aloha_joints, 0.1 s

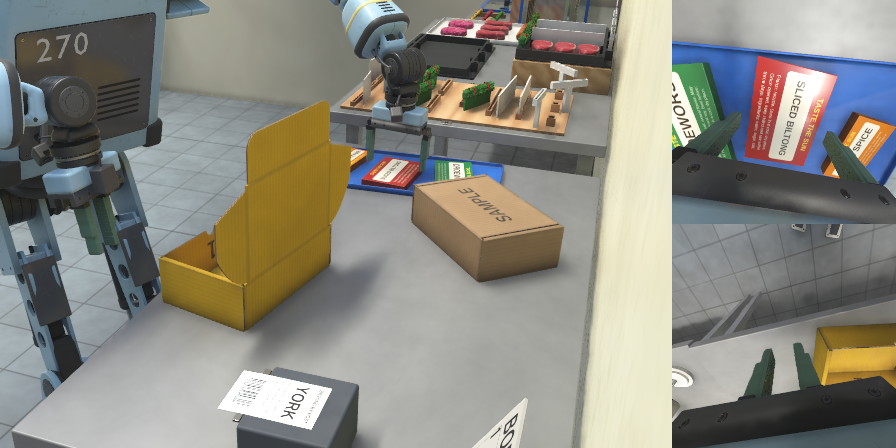R joints 92 48 -100 130 -121 78 -115, 365 -173 132, 20 4 -98, -37 93 -4, 26. L joints 87 86 -107 94 -94 57 -62, 322 572 44, -3 0 -100, -94 -33 3, 110. Torso joints 489. Base. Camera 1294 -691 659, -60 67 -44, 73 68 2
[1.513, 1.502, -1.866, 1.637, -1.638, 1.000, -1.076, 1.00, 1.600, 0.838, -1.741, 2.273, -2.109, 1.357, -2.014, 0.24, 0.489, 0.000, 0.000, 0.000]

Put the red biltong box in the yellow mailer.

[1.600, 1.464, -2.020, 1.601, -1.623, 0.932, -1.074, 1.00, 1.598, 0.837, -1.742, 2.272, -2.110, 1.355, -2.015, 0.24, 0.489, 0.000, 0.000, -0.001]
